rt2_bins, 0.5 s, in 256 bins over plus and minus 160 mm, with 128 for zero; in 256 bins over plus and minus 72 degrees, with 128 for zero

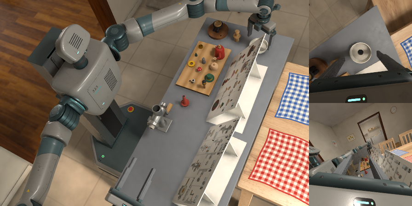R 543 -295 1189, -1 100 0, 84 1 -55, 70. L 678 645 856, -1 0 -100, 92 -39 0, 128. Base. Camera 925 -473 2275, -37 34 -86, 87 46 -19

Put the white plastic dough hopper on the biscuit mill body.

0 128 128 128 128 128 128 116 128 128 100 128 127 128 1 128 128 128
